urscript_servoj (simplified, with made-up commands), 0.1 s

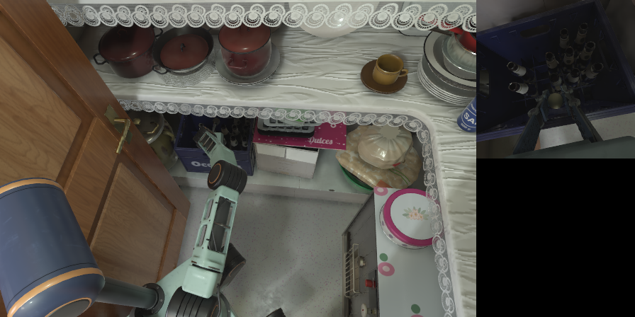R joints -37 83 42 61 98 -34 54, 447 619 241, 29 34 -89, 75 -66 -1, 28. Torso joints 24. Camera 181 -145 1515, 20 44 -88, 80 -59 -11
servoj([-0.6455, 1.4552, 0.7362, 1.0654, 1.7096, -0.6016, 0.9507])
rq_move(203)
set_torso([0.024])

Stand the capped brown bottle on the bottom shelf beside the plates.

servoj([-0.6354, 1.3112, 0.6418, 1.2676, 1.5172, -0.4833, 1.2320])
rq_move(212)
